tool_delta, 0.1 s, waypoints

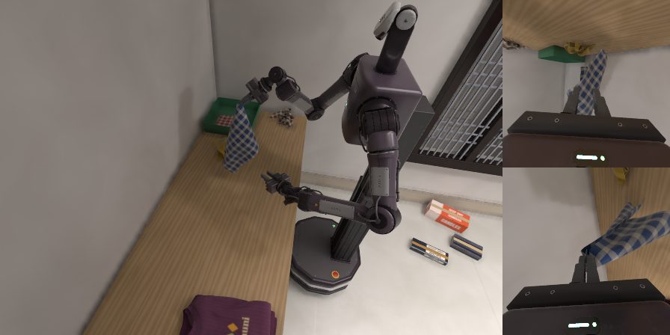R -30 642 1072, -75 66 -3, 63 71 -29, 3. L 93 912 869, -53 26 81, -84 0 -55, 25. Base. Camera 1145, 2 70 71, 100 -2 0

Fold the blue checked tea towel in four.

R505490495514508491499 L500500500500501500500 B500499500
